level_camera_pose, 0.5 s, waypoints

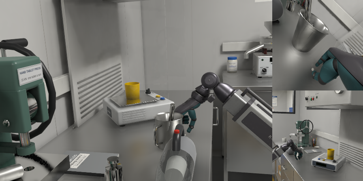R 177 440 1148, 0 100 1, -100 0 4, 3, tips 15 32 122, 16 64 122, 6 36 87, -9 32 78, -18 32 70. Camera 1315, -1 22 98, 100 6 0
R544610537500600501400500504003t500500500i500500500m500500500r500500500l500500500

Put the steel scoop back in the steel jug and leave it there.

R544610537500600501400500504033t499476503i499525500m500499499r500499499l501500501
